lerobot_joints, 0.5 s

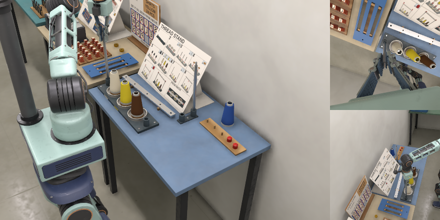R joints -74 60 -40 46 34 82 4, 370 573 284, 0 0 -100, 67 -74 0, 13. Torso joints 436. Base. Camera -187 -1024 1151, 38 69 -62, 87 -49 0
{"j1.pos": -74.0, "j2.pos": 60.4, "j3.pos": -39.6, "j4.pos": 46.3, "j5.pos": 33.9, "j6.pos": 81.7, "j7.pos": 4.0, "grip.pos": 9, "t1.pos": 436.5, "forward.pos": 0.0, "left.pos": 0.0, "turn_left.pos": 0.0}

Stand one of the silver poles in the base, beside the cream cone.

{"j1.pos": -74.1, "j2.pos": 60.9, "j3.pos": -39.2, "j4.pos": 47.6, "j5.pos": 33.9, "j6.pos": 80.0, "j7.pos": 3.5, "grip.pos": 0, "t1.pos": 436.5, "forward.pos": 0.0, "left.pos": -0.1, "turn_left.pos": 0.0}
